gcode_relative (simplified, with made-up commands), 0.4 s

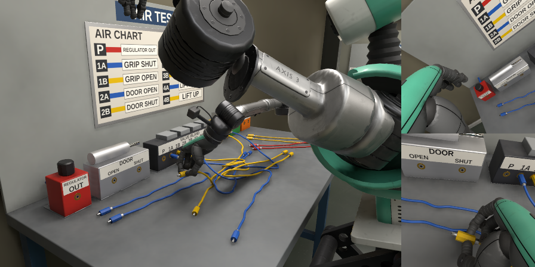R 505 109 61, 3 43 -90, 93 -35 -14, 1, tips 18 35 106, 19 57 108, 6 45 63, -10 43 56, -22 41 51. L 470 239 487, 0 0 -100, -100 0 0, 96, tips 15 12 123, 21 -106 124, 4 -106 125, -13 -107 122, -28 -104 102. Base. Camera 39 727 404, 54 -80 -27, -83 -56 0

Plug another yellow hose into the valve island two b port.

T1 G91 G1 X19.3 Y-56.6 Z1.3 A2.2 B6.1 C-15.3 S0.0
